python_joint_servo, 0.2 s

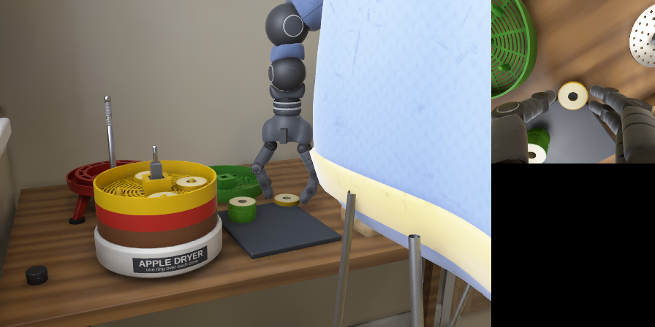R joints 99 28 -130 105 -55 -1 -63, 704 -157 37, -1 -2 -100, -68 -74 2, 60, tips 0 -42 177, 15 40 178, -15 40 178. Torso joints 767. Base. Camera -141 389 400, 85 -44 -28, -46 -89 0
arm.servo_j([1.732, 0.483, -2.267, 1.835, -0.956, -0.012, -1.103])
arm.gripper.move(0.060)
arm.move_thumb(0.000, -0.042, 0.177)
arm.move_index(0.015, 0.040, 0.178)
arm.move_middle(-0.015, 0.040, 0.178)
torso.move(0.767)
base.move(0.000, 0.000, 0.000)

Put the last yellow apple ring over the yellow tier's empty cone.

arm.servo_j([1.708, 0.506, -2.241, 1.807, -0.953, 0.034, -1.198])
arm.move_middle(-0.015, 0.041, 0.178)
torso.move(0.769)
